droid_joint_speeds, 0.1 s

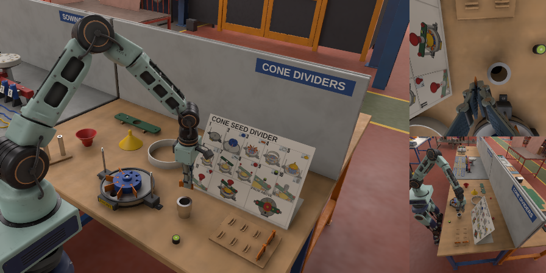R joints 1 39 -30 108 35 39 24, 484 -185 960, 7 3 -100, -97 -24 -8, 2. Torso joints 449. Base. Camera -275 -724 1714, 72 46 -52, 56 -83 5

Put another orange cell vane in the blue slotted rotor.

[-0.06, -0.16, 0.18, 0.17, -0.15, -0.14, -0.46, 1.00, 0.000, 0.000, 0.000, 0.00]
